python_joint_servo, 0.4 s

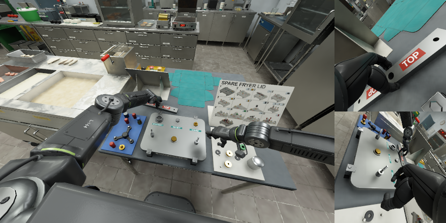R joints 95 65 -124 125 65 -28 14, 416 -168 924, 1 1 -100, 56 83 1, 20, tips 13 16 90, 14 61 91, 5 37 62, -8 34 55, -18 33 50. L joints 73 17 -113 38 85 -25 26, 702 184 816, 0 0 -100, -99 15 0, 36, tips 13 -16 104, 21 -64 105, 6 -64 105, -9 -34 51, -18 -34 46. Torso joints 772. Base. Camera 131 14 1439, 64 12 -76, 18 -98 0
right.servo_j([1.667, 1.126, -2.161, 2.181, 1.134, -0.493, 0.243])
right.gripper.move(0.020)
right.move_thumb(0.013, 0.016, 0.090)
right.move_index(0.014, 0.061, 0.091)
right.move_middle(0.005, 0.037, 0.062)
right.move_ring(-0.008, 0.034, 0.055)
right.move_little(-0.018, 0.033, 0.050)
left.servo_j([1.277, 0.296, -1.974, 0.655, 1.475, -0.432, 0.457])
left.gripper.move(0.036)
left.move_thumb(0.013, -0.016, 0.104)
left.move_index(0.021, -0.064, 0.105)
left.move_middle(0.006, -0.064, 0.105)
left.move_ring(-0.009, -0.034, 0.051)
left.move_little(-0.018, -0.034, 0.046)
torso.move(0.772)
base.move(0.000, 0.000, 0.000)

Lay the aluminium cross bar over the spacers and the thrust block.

right.servo_j([1.533, 1.228, -2.139, 2.037, 1.469, -0.416, -0.313])
right.gripper.move(0.022)
right.move_thumb(0.014, 0.015, 0.090)
right.move_index(0.014, 0.063, 0.092)
right.move_middle(0.005, 0.037, 0.063)
left.servo_j([1.465, 0.398, -2.119, 0.959, 1.348, -0.470, 0.747])
left.gripper.move(0.021)
left.move_thumb(0.017, -0.054, 0.088)
left.move_index(0.018, -0.043, 0.099)
left.move_middle(0.005, -0.044, 0.098)
left.move_ring(-0.008, -0.034, 0.048)
left.move_little(-0.018, -0.034, 0.044)
